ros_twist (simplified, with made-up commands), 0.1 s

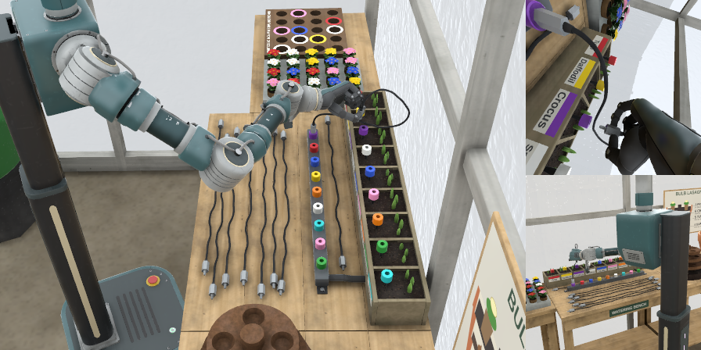R 729 -194 164, 63 -70 -35, 76 65 7, 1, tips 16 35 104, 23 58 107, 6 45 62, -10 43 56, -22 42 50. Base. Camera -40 -1353 1192, 28 69 -67, 92 -40 -3

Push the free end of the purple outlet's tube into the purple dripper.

twist: {linear: {x: 0.005, y: 0.002, z: -0.006}, angular: {x: 0.00, y: 0.00, z: 0.00}}
gripper: {position: 0.000}
thumb: {thumb_x: 0.000, thumb_y: 0.000, thumb_z: 0.000}
index: {index_x: 0.000, index_y: 0.000, index_z: 0.000}
middle: {middle_x: 0.000, middle_y: 0.000, middle_z: 0.000}
ring: {ring_x: 0.000, ring_y: 0.000, ring_z: 0.000}
little: {little_x: 0.000, little_y: 0.000, little_z: 0.000}
cmd_vel: {linear: {x: 0.000, y: 0.000}, angular: {z: 0.00}}
